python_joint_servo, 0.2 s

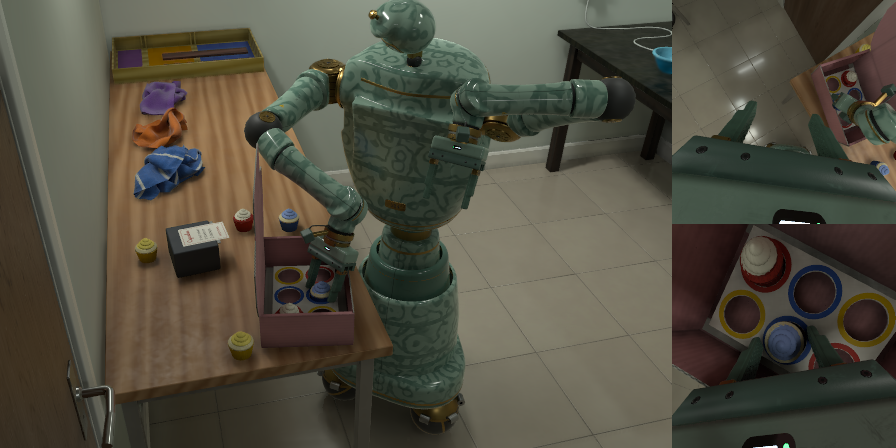R joints 99 8 -108 87 -140 90 78, 557 -21 40, 38 -12 -92, -33 -94 -2, 63. L joints 151 55 -116 130 -112 89 44, 459 221 304, 50 -2 -86, -3 -100 0, 74. Torso joints 278. Base. Camera 1697 557 1083, -75 -36 -56, -44 90 1
right.servo_j([1.729, 0.144, -1.890, 1.511, -2.447, 1.566, 1.370])
right.gripper.move(0.063)
left.servo_j([2.638, 0.956, -2.027, 2.261, -1.954, 1.551, 0.763])
left.gripper.move(0.074)
torso.move(0.278)
base.move(0.000, 0.000, 0.000)

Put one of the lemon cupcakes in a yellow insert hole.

right.servo_j([1.763, 0.152, -1.878, 1.532, -2.428, 1.589, 1.357])
left.servo_j([2.639, 0.956, -2.027, 2.261, -1.954, 1.551, 0.764])
